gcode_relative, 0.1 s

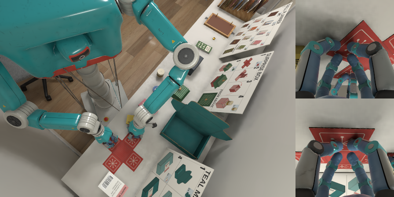R 464 -7 17, 42 24 -88, 19 92 34, 14, tips 0 -13 122, 14 0 123, 0 14 123, -14 0 123. L 475 106 18, 18 -32 -93, 89 46 1, 15, tips 0 14 123, 18 0 123, 0 -15 124, -14 0 123. Base. Camera 575 76 856, -29 21 -93, 41 91 8

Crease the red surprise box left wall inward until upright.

T1 G91 G1 X0.0 Y0.0 Z0.0 A0.0 B0.0 C0.0 S23.2
T2 G91 G1 X0.0 Y0.0 Z0.0 A0.0 B0.0 C0.0 S15.6
T2 M100 (index) -0.7 0.0 1.0
